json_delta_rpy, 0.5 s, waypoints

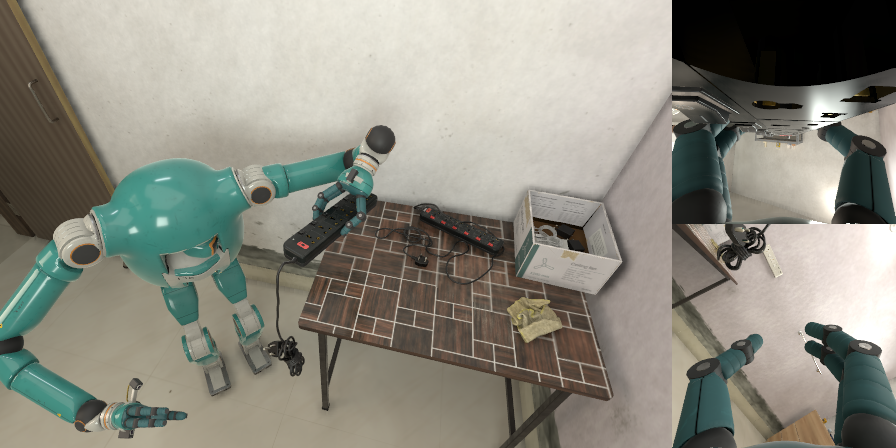R 515 -176 71, 57 77 28, 15 -43 89, 46, tips 0 -33 145, 12 31 147, -12 31 147. L 420 312 373, 30 -75 -58, 93 37 0, 62, tips 0 37 145, 12 -42 145, -12 -41 147. Camera 977 -9 972, -63 37 -68, 51 86 0

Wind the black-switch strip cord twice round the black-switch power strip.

{"right": {"position": {"x": -0.1, "y": 0.0, "z": 0.1}, "thumb": {"thumb_x": 0.0, "thumb_y": -0.1, "thumb_z": 0.0}, "index": {"index_x": 0.0, "index_y": 0.1, "index_z": -0.1}, "middle": {"middle_x": 0.0, "middle_y": 0.1, "middle_z": -0.1}}, "left": {"position": {"x": -1.1, "y": 0.5, "z": 4.4}, "rotation": {"roll": -0.5, "pitch": -0.3, "yaw": 0.0}, "grip": 0.37, "thumb": {"thumb_x": 0.0, "thumb_y": -30.2, "thumb_z": -9.0}, "index": {"index_x": 0.0, "index_y": 18.4, "index_z": -2.4}, "middle": {"middle_x": 0.0, "middle_y": 32.1, "middle_z": -7.1}}}
